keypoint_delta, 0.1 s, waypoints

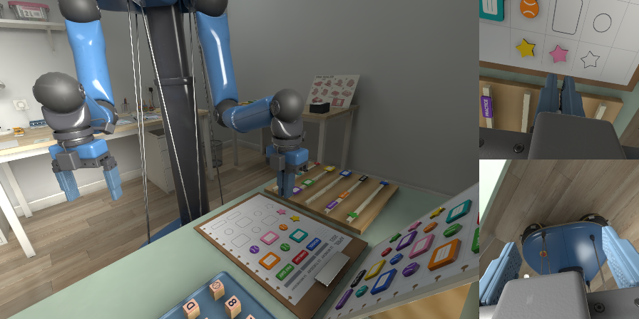R -346 246 452, 0 100 0, -100 0 5, 94. L 105 305 521, 0 100 0, -68 0 74, 7. Base. Camera 362, -2 37 93, 100 5 0

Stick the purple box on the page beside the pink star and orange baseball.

R500499500 L523499536480501524523501478 B500500500
